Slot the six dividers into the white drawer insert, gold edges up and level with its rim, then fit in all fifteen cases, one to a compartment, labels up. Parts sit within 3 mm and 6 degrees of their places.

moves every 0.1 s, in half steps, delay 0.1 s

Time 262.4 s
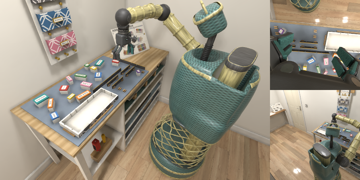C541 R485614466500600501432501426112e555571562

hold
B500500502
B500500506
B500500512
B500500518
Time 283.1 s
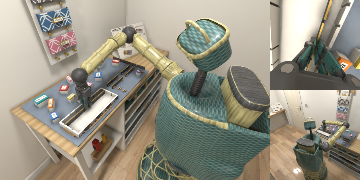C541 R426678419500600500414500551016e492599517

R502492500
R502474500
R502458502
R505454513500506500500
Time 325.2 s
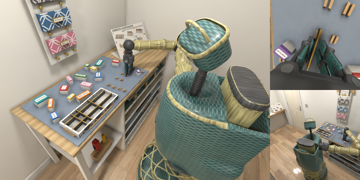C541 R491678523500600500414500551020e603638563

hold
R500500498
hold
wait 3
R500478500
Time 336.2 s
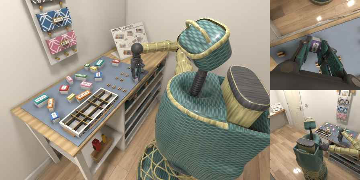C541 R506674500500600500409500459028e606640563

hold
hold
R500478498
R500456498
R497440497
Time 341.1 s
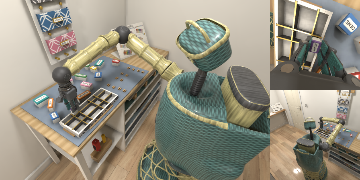C541 R411666403499600501414499551028e481592499

R500520500
R500524498
R500526498
R502522500
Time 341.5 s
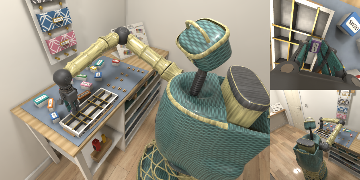C541 R411670403499600501414499551028e480594499

R502514502
R500506500
hold
hold
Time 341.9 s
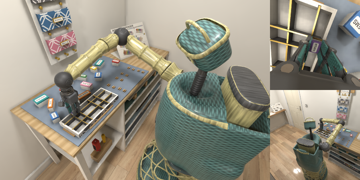C541 R411673403499600501414499551028e480595499

R500502500500500500510
R500500500500500500507
hold
R500494500
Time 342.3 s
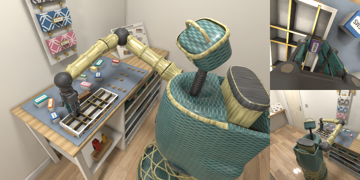C541 R411673403500600501414499551035e480595499

R500478502
R499464504500496500505
R492468518500486502500
R484480538502474502500
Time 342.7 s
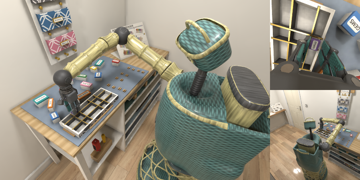C541 R411669403500600501414499550036e481593499

R473492565502466502500
R463498584504464501500
R458500597505464503500
R455500604505464505500
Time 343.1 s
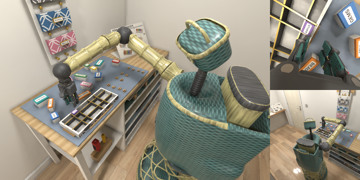C541 R406666414498600502405498532040e484596506

R455500606507462505500
R455500606509462502500
R455500604509462502500e517522533
R455500604509464504500e517522531
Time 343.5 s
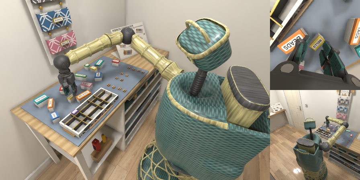C541 R395666440495600506400495500040e489600515

R454500606511464504500
R455500604511462502500
R458500599511462502500
R461502592511464502500
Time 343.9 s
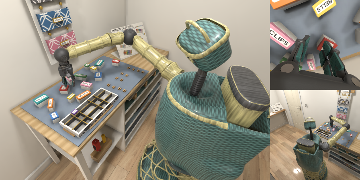C541 R386666464491599510405495471040e493604521

R464500579511464502500
R471500564510464500500
R480504547508466498500
R483506534506470499500
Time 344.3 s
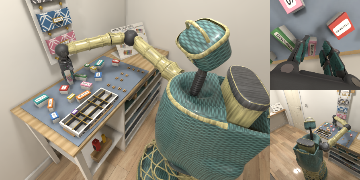C541 R379667480488598514415497448040e495607524

R490506519504480501500
R497502507504492501500
R500498500502498500500
hold
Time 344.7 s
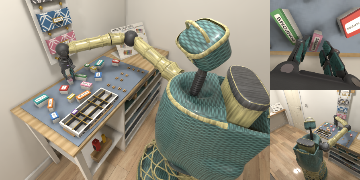C541 R376668487486598515426500433040e495608525

hold
hold
hold
hold
hold
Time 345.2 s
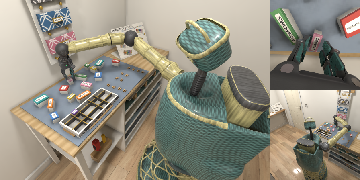C541 R376668487487598515426500433040e495608525

R500500498
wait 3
R500508500
R498518500
R497524503
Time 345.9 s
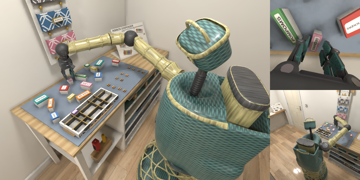C541 R376668487487598515426500433040e494608525

R497522503
R497512503
R498506500
hold
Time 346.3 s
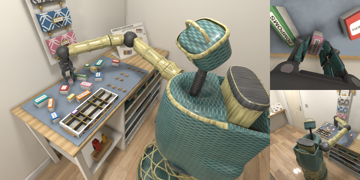C541 R375673488487598515426500433040e494610525

hold
R502498500500500500484
hold
R500500500
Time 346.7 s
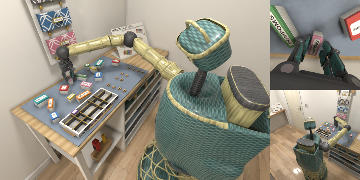C541 R375673488487598515426500433040e494610525

hold
hold
hold
hold
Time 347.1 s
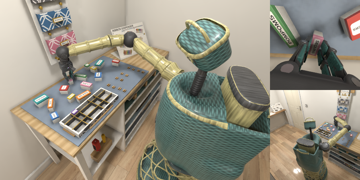C541 R375673488487598515426500433028e494610525

hold
R500500498500500500494
hold
hold
R502490498
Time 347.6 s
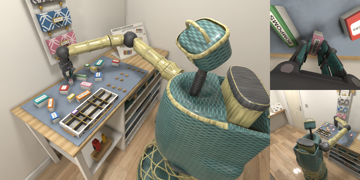C541 R375673488487598515426501433028e494610525

R503478495
R505466495
R507458492
R505452493
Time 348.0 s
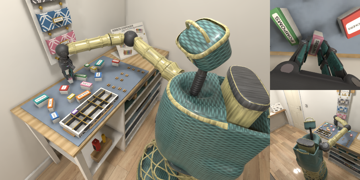C541 R376668487487598515426500433028e494608525

R503450493500504500500
R507454476500514500500e498484490
R512462452498524500500e495482485
R520478424496530501500e489480478
